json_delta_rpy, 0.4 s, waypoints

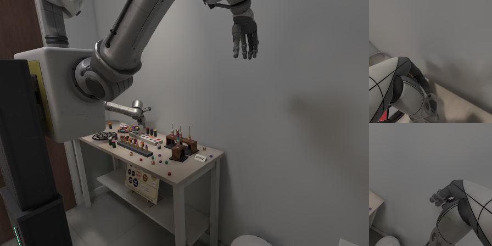R 500 -454 1338, 0 0 -100, 100 0 0, 104, tips 9 -10 133, 25 112 135, 7 113 135, -11 113 131. L 750 447 836, 15 -9 -98, -53 -85 0, 5, tips 17 -36 121, 18 -66 123, 7 -48 73, -11 -45 65. Base. Camera -230 -766 1298, 75 60 -27, 62 -78 -2

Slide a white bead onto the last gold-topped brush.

{"right": {"position": {"x": -0.5, "y": -0.4, "z": 0.0}, "rotation": {"roll": 0.0, "pitch": -0.1, "yaw": 0.0}}, "left": {"position": {"x": -8.6, "y": -42.6, "z": 86.8}, "rotation": {"roll": -0.1, "pitch": 0.1, "yaw": -9.4}, "grip": 0.02, "thumb": {"thumb_x": -0.2, "thumb_y": -1.7, "thumb_z": -0.5}, "index": {"index_x": 0.6, "index_y": 2.2, "index_z": -0.7}, "middle": {"middle_x": 0.0, "middle_y": 0.0, "middle_z": 0.2}, "ring": {"ring_x": 0.0, "ring_y": 0.0, "ring_z": 0.1}}, "base": {"forward": -0.1, "left": 0.1, "turn_left": 0.0}}
